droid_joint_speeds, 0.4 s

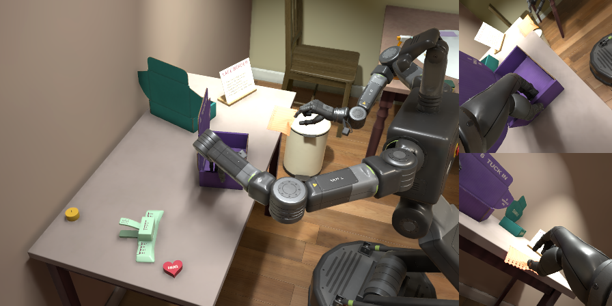R joints 93 53 -124 133 -37 -72 114, 497 -130 848, 74 21 -63, 61 19 77, 11, tips 15 29 124, 16 65 125, 6 44 74, -10 40 66, -22 40 59. L joints 93 55 -81 71 114 -78 -63, 562 329 851, -3 7 -100, -23 97 8, 3, tips 18 -36 124, 22 -56 126, 5 -52 125, -13 -49 121, -27 -49 109. Torso joints 187. Base. Camera -34 1242 1861, 41 -65 -64, -84 -54 2

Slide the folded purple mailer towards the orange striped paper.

[-0.07, 0.09, -0.04, -0.11, -0.25, 0.00, 0.17, 0.87, 0.000, 0.000, 0.000, 0.000, 0.000, 0.000, 0.000, 0.000, 0.000, 0.000, 0.000, 0.000, 0.000, 0.000, 0.000, 0.01, -0.13, 0.00, -0.15, 0.01, -0.01, -0.05, 1.00, -0.004, 0.001, 0.000, 0.002, -0.002, 0.003, 0.000, 0.000, 0.000, 0.002, 0.003, -0.001, 0.000, 0.000, 0.000, -0.003, 0.000, 0.000, 0.000]
